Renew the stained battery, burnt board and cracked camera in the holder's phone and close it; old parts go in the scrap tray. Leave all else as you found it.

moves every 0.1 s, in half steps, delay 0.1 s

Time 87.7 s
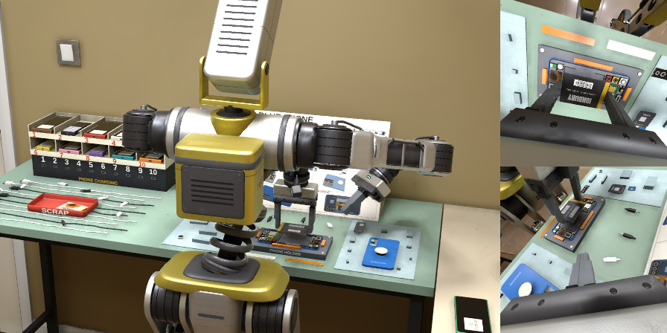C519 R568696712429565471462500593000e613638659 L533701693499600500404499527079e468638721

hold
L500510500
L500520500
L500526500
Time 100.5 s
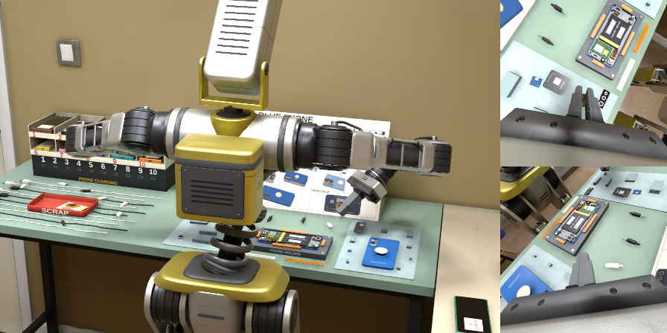C519 R566696711429564470461500592000e612638660 L484695709547588502504500400008e384641700

L401500537500478500500
L403500537500478502500
R500502500 L403502539500478502500
L403502539500478500500
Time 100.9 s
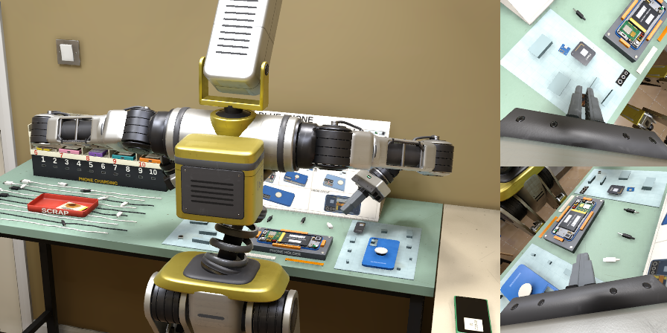C519 R568696712429564472463500593000e613637659 L463695718546588510521500402008e372628683

L401502537500478500500
L401504537500478500500
L403504539500478500500
L403506539500478502500
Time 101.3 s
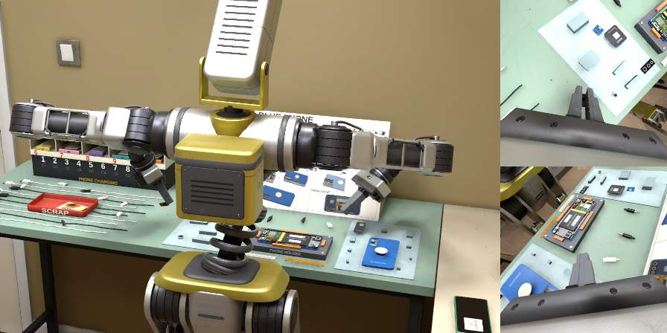C519 R568696712429564472463500593000e613637659 L441695726544588518538500407008e367619671

L403506539500478502500e492484465
L403506537500478500500e498490474
L403504539500478500500
L403506537498478500500
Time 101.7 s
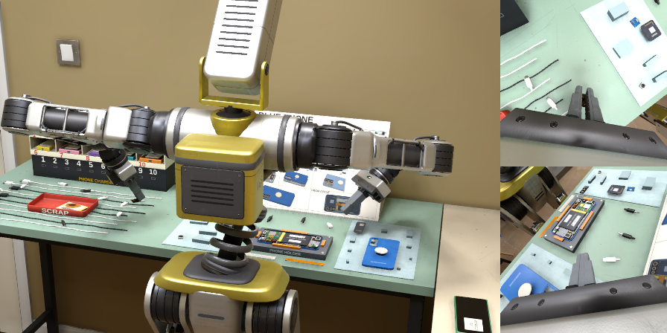C519 R568696712429564472463500593000e613638659 L419696735540588525553500415008e366615665

L403504539500478500500
L403506539500478502500
L403506537500478502500
L403506537500478500500
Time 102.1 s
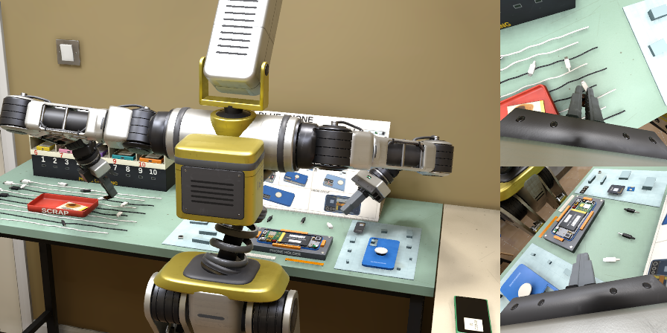C519 R568696712429564472463500593000e613638659 L394697745534588532568500427008e366615665

L403504539500478500500
L403504539500478502500
L403504539500478502500
L407506536500478500500
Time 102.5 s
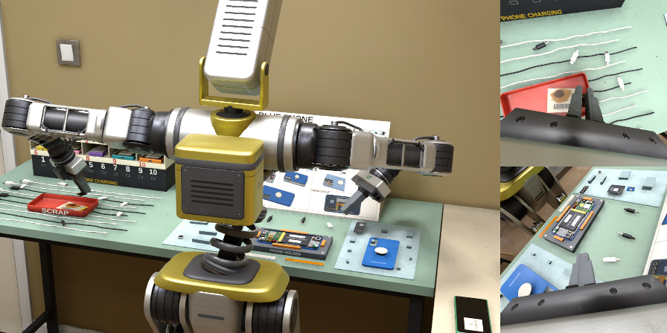C519 R568696712429564472463500593000e613638659 L376698753529588536578500438008e367619669

L412506533500480500500
L431504526500486502500
L452502518500492502500
L475500510
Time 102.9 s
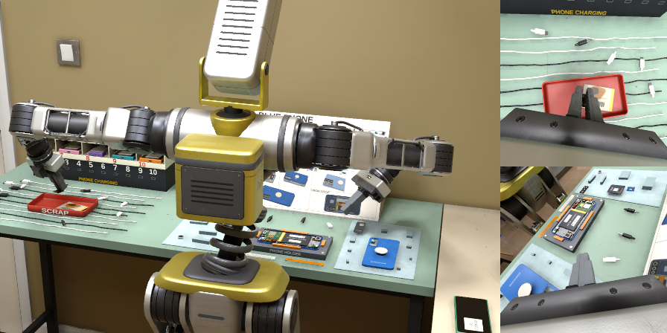C519 R568696712429564472463500593000e613638659 L358699760524588540586500448008e368623676

hold
hold
hold
L498500500
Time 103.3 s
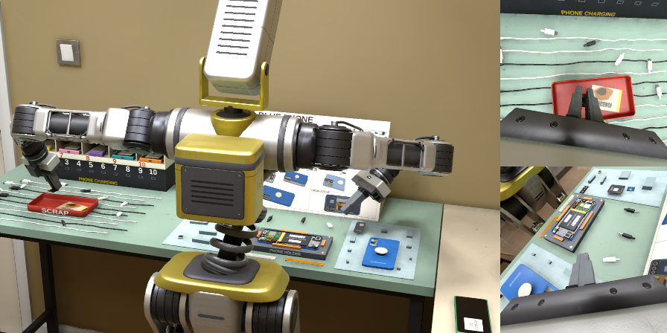C519 R568696712429564472463500593000e613638659 L357699760524588540586500448008e369623676

hold
L500510502
L498526502
L498536502
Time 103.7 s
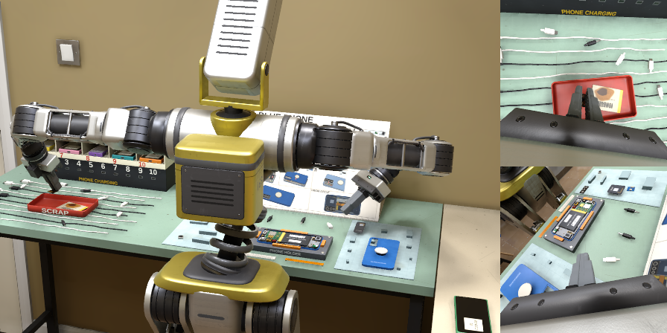C519 R568696712429564472463500593000e613638659 L356702761524588540586500448008e369625678

L498542500
L500536500
L500526500
L500516500
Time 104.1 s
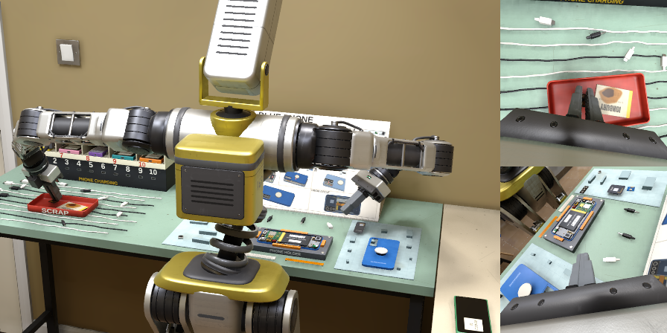C519 R568696712429564472463500593000e613638659 L356709761524588540586500448008e370628681

L500510500
L500508500
hold
L500502500500500500510
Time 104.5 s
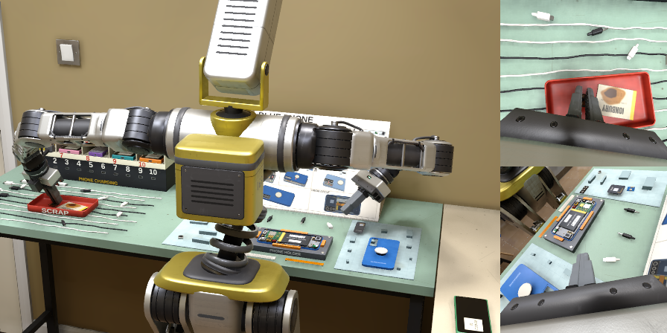C519 R568696712429564472463500593000e613638659 L356711761524588540586500448008e371629681

L500500500500500500508
hold
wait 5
L498500498
hold
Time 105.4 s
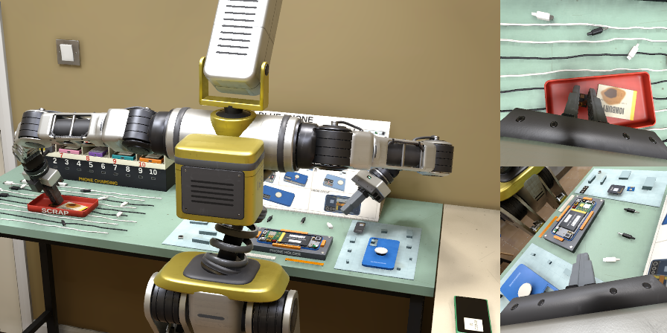C519 R568696712429564472463500593000e613638659 L356711761524588540586500448016e371629681

hold
hold
L500486498
L499472496
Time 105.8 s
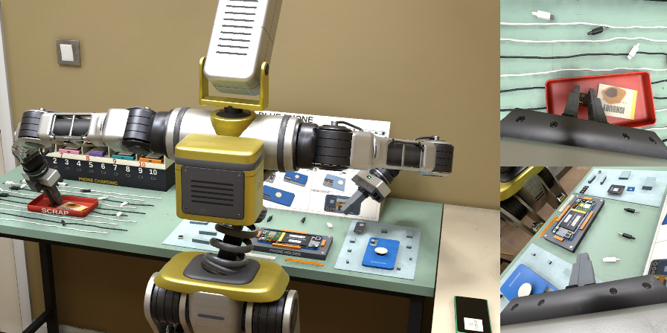C519 R568696712429564472463500593000e613638659 L356710760524589540586500448016e370628681

L501462496500506500500
L511460496498514500503
L539464493496530503500
L565470491495544505500
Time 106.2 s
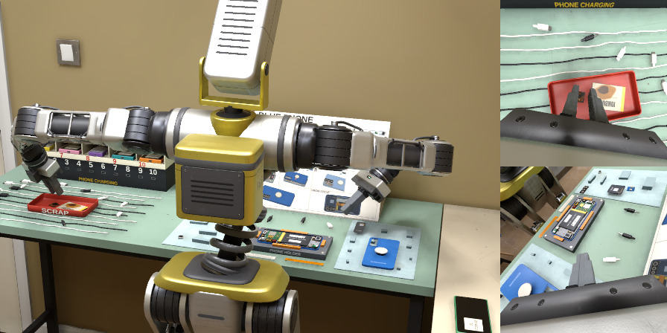C519 R568696712429564472463500593000e613638659 L360701759528589536579500438019e369625678

L583482488493552507500
L593492484493556507500
L597496483493558507500
L597496485495558509500
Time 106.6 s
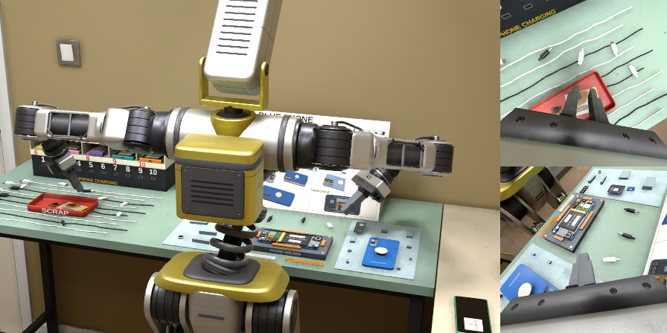C519 R568696712429564472463500593000e613638659 L382699755534593515541500409019e369624678

L599496485495558509500
L597496483497558509500e508506525
L597500483499558508500e509502529
L597500483500558510500e516510536
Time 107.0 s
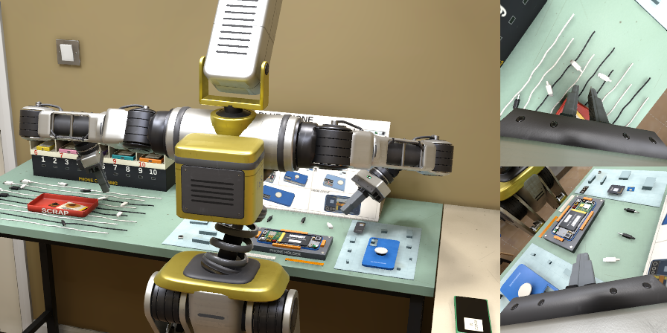C519 R568696712429564472463500593000e613637659 L404698752530595500497501400019e371625683

L597500483500558510500e519516539
L596504481502558510500e521514539
L597504483504558510500
L597506483504558510500
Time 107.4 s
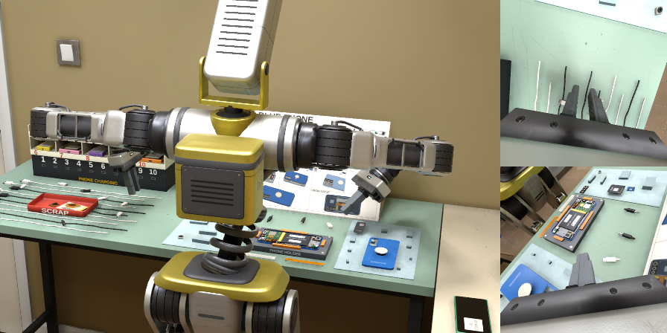C519 R568696712429564472463500593000e613637659 L423699748521597491458500409019e376629692

L597506483503556508500
L597506483505556507500
L597508483507558507500
L597508483507558507500
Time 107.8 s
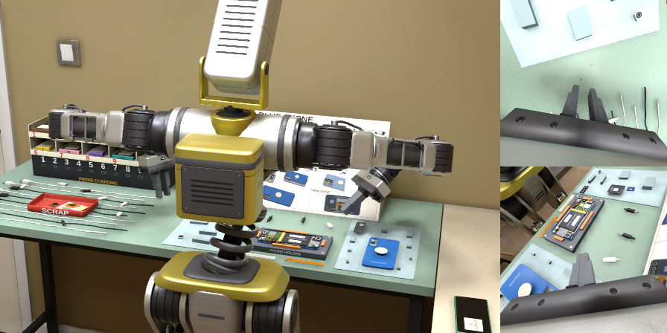C519 R568696712429564472463500593000e613637659 L445700744510599488423500436019e386633704

L597506483509558505500e558510553
L597506483509558503500
L597506483509558503500
L594508482511556502500
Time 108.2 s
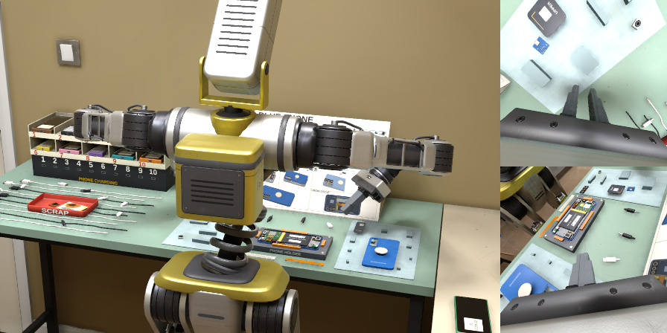C519 R568696712429564472463500593000e613637659 L466702740502600493403500476019e400636715

L590506482510554500500
L583506486508550501500
L569504488506536499500
L555504490504522499500
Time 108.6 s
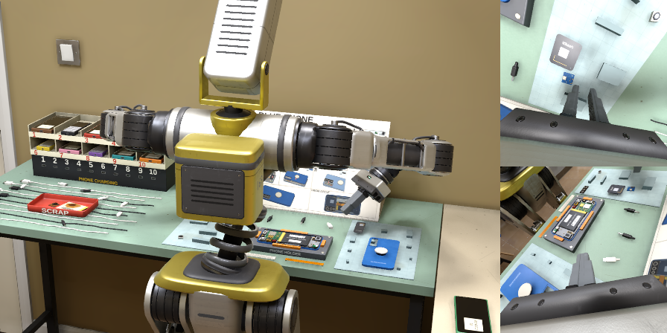C519 R568696712429564472463500593000e613637659 L484703737500600499401500513019e415639722

L543504493502510500500
L534502494
L520502497
hold
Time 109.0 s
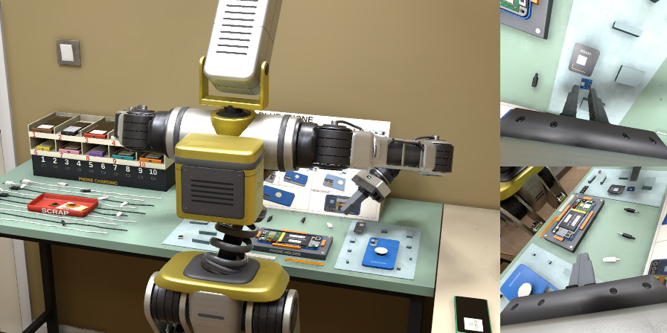C519 R568696712429564472463500593000e613637659 L492704735499600500401499517019e422640724

hold
hold
L498512500
L496526503
L496532503
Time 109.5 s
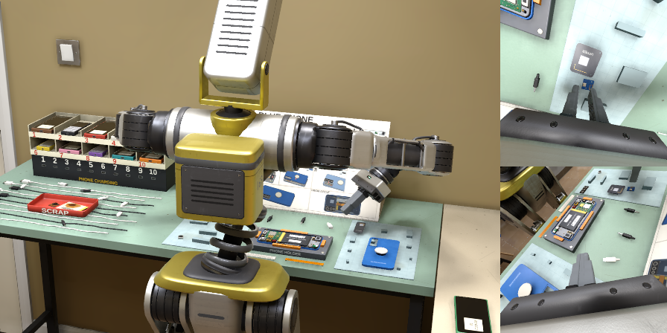C519 R568696712429564472463500593000e613637659 L492706735500600500401500517019e422641723

L498532500
L500524500
L500514500
L500508500
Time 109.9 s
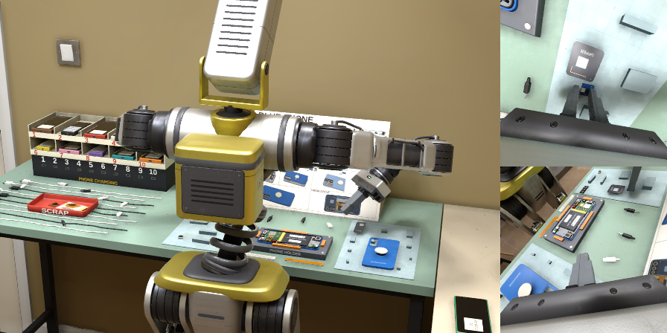C519 R568696712429564472463500593000e613637659 L491711736500600500401500517019e422643723

L500506500
hold
hold
L500500500500500498488
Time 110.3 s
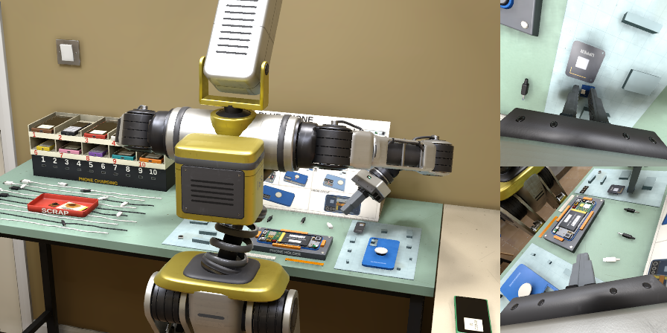C519 R568696712429564472463500593000e613637659 L491712736500600500401500517019e422643723

hold
hold
hold
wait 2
L502482498
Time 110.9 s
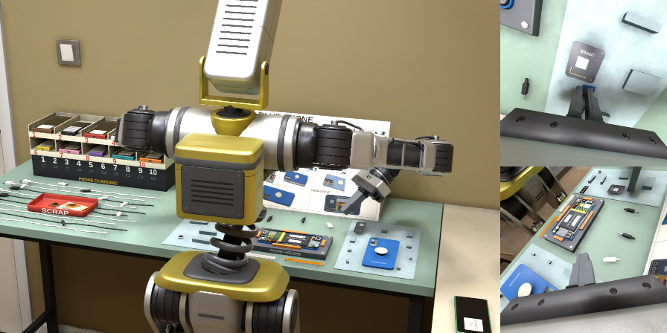C519 R568696712429564472463500593000e613637659 L491712736500600500401500517007e422643723

L509464492
L527456477500502500500
L548458461500504500500
L562464449500504502500
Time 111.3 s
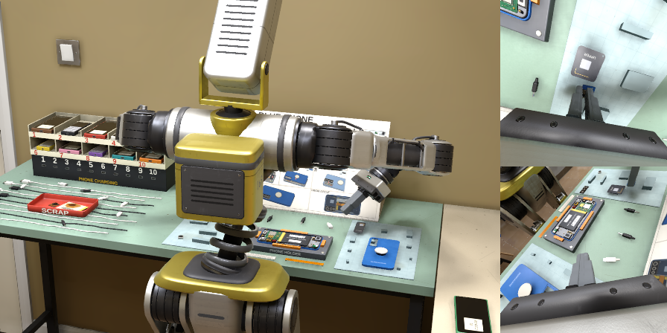C519 R568696712429564472463500593000e613637659 L497704731501600500402501518007e426641724

L569472441500504502500
L573480441500504500500
L573488439500504498500
L573494439500504500500
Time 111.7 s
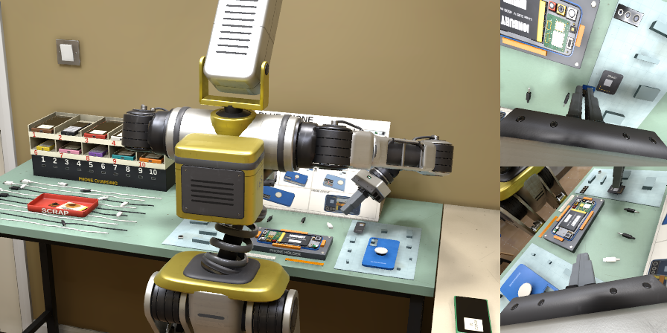C519 R568696712429564472463500593000e613637659 L513699717500600500402500521007e441641726

L573500439500504500500
L575504438
L573506439500504500500
L573504439500504500500
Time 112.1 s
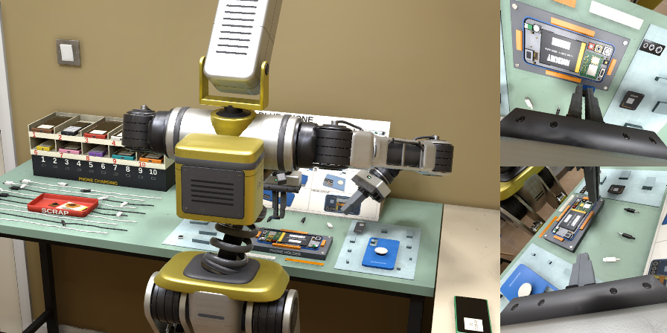C519 R568696712429564472463500593000e613637659 L529699703500600500403500524007e460642722

L573504441500504498500
L567504444500504498500
L560504449500504500500
L546504462
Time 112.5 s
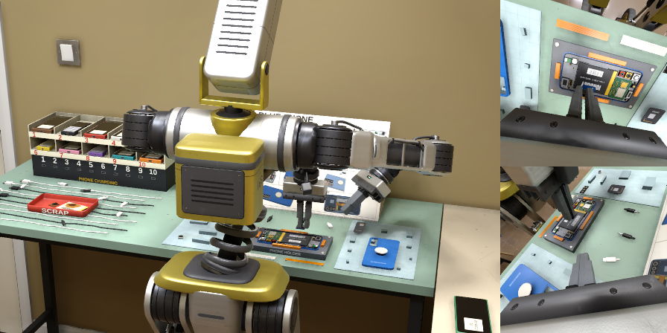C519 R568696712429564472463500593000e613637659 L543700692500600500404500527007e477643715

L530502475
L514500489
hold
L500500500
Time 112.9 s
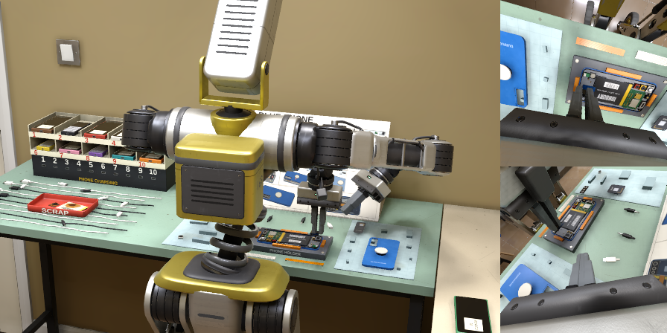C519 R568696712429564472463500593000e613637659 L548701687500600500404500527007e481643712

hold
L500502500
L500510500500502500500
L500520500
L500526500
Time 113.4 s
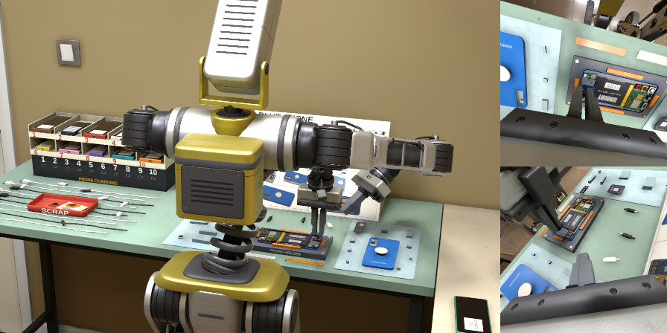C519 R568696712429564472463500593000e613637659 L548703687500600500404500528007e481644712

L500526500
L500518498
L500510500
hold
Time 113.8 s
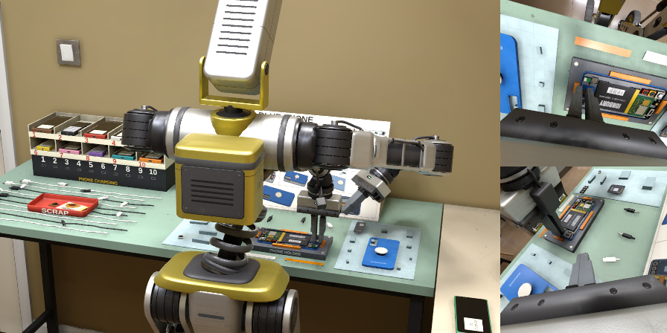C519 R568696712429564472463500593000e613637659 L548707687500600500404500528007e481646711

L500504500
L500502500
L500500500500500500506
hold
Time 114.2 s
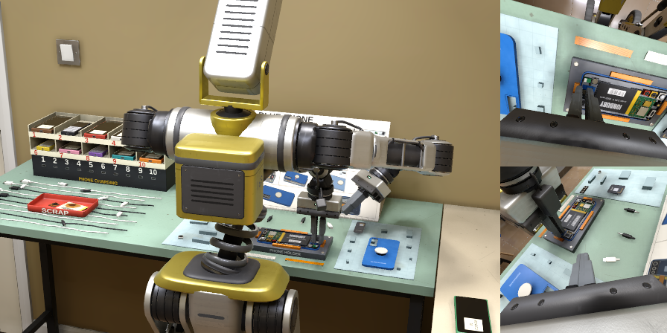C519 R568696712429564472463500593000e613637659 L548708687500600500404500528013e481646711

hold
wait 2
L500496500
L500492500
L500492500
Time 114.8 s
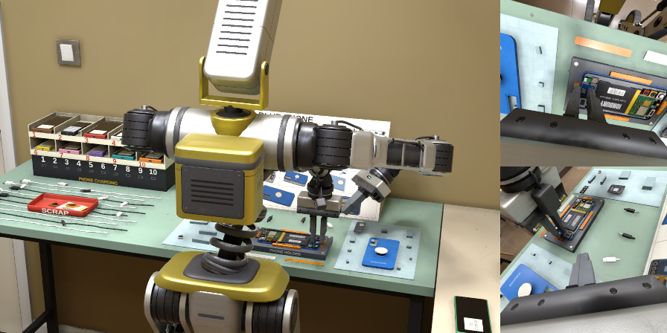C519 R568696712429564472463500593000e613637659 L548706687500600500404500528013e481646711

L500496500500500500487
L498498500
L496500501
L498506500
